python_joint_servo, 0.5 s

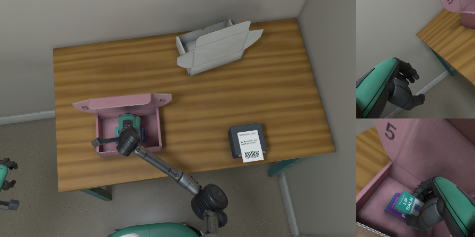R joints 50 12 -47 96 15 -89 50, 556 9 880, -2 9 -100, 100 0 -2, 40, tips 16 17 124, 21 71 125, 4 72 124, -13 72 122, -28 90 109. L joints 41 115 -57 129 58 -19 46, 424 401 922, 18 -1 -98, -98 8 -18, 35, tips 15 -22 125, 21 -72 125, 4 -72 126, -13 -72 122, -27 -74 109. Torso joints 238. Base. Camera 179 -152 2111, 31 -3 -95, -10 -99 0
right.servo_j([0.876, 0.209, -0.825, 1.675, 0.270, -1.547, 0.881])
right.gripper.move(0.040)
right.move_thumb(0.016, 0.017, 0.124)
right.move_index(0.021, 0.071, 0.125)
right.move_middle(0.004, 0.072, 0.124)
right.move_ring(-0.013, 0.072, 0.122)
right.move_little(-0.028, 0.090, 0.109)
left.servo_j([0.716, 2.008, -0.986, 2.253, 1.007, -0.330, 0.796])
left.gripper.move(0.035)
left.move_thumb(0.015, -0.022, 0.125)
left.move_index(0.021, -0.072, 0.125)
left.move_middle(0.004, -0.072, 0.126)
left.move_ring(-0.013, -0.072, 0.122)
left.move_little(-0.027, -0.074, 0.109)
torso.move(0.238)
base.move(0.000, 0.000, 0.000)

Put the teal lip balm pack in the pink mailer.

right.servo_j([0.836, 0.217, -0.841, 1.648, 0.243, -1.482, 0.888])
right.gripper.move(0.025)
right.move_thumb(0.015, 0.028, 0.123)
right.move_index(0.021, 0.065, 0.124)
right.move_middle(0.004, 0.069, 0.123)
right.move_ring(-0.012, 0.071, 0.121)
right.move_little(-0.027, 0.090, 0.109)
left.move_ring(-0.013, -0.071, 0.121)
